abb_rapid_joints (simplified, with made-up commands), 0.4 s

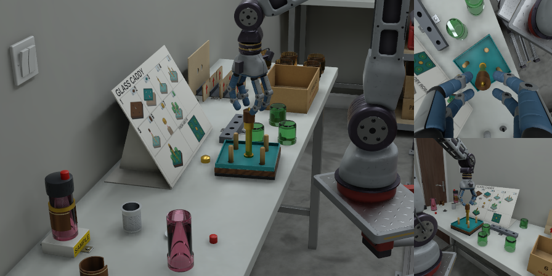R joints 29 -9 128 0 61 -147, 598 -155 1000, 0 0 -100, -47 88 0, 35, tips 18 -25 147, 18 26 146, -18 25 147, -18 -25 147. Torso joints 291. Base. Camera 1241 1463 1672, -28 -87 -40, -95 31 -2
MoveAbsJ [28.7,-8.9,127.5,0.0,61.3,-146.9], v10, fine, tool0;
g_MoveTo 34.7;
Set_thumb [18.2,-25.2,146.6];
Set_index [18.4,25.5,146.4];
Set_middle [-18.4,25.3,146.8];
Set_ring [-18.4,-25.1,146.6];
Set_torso [290.5];
Set_base [0.0,0.0,0.0];

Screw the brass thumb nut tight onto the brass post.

MoveAbsJ [29.1,-4.5,118.9,0.0,65.5,-127.1], v150, fine, tool0;
g_MoveTo 34.5;
Set_thumb [18.3,-25.1,146.6];
Set_index [18.4,25.2,146.3];
Set_middle [-18.4,25.1,146.8];
Set_ring [-18.4,-25.0,146.6];
Set_base [0.1,0.1,0.0];
